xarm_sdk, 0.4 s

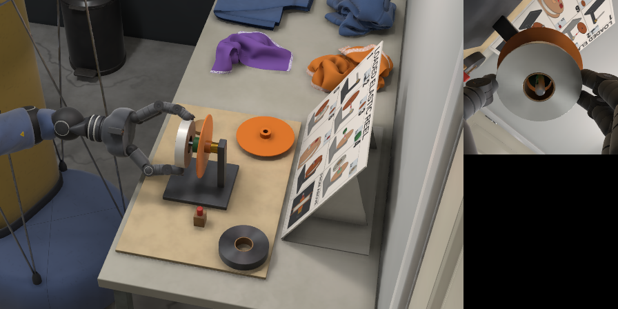R 589 -63 914, 93 37 0, -26 66 71, 98, tips 0 -64 176, 15 56 178, -15 57 178. Base. Camera 1365 -1050 2097, -39 60 -70, 83 55 1
arm.set_servo_cartesian([588.9, -62.9, 914.1, 90.2, 45.0, 111.8])
arm.set_gripper_position(549)
arm.move_thumb(0.0, -64.1, 176.5)
arm.move_index(15.2, 56.5, 177.9)
arm.move_middle(-15.2, 57.1, 177.9)
base.move(0.0, 0.0, 0.0)

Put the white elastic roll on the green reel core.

arm.set_servo_cartesian([591.1, -60.8, 919.7, 100.0, 44.5, 118.3])
arm.set_gripper_position(466)
arm.move_thumb(0.0, -38.0, 174.9)
arm.move_index(15.2, 36.5, 176.1)
arm.move_middle(-15.2, 36.0, 176.1)
base.move(0.0, -0.1, 0.0)
